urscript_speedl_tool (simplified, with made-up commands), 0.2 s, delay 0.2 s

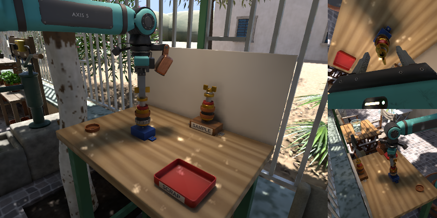R -76 182 677, 0 100 0, -14 0 99, 75. Camera 366, 1 35 94, 100 -2 0

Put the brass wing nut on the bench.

speedl(in_tool([-0.002, -0.001, 0.000, 0.00, 0.00, 0.00]), a=5)
rq_move(174)
